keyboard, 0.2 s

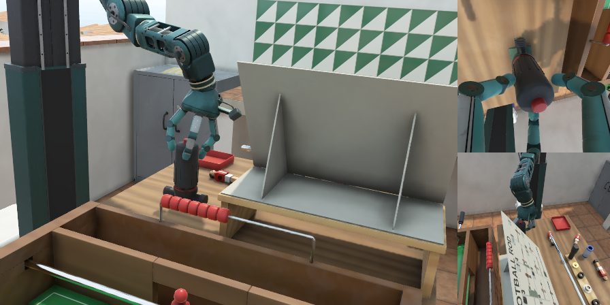R -78 340 1051, -25 96 -16, -80 -29 -52, 64, tips 0 -40 152, 35 20 152, -35 20 153. Camera 480, 2 31 95, 100 -6 0

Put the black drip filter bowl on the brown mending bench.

> d1 s1 e22 x1
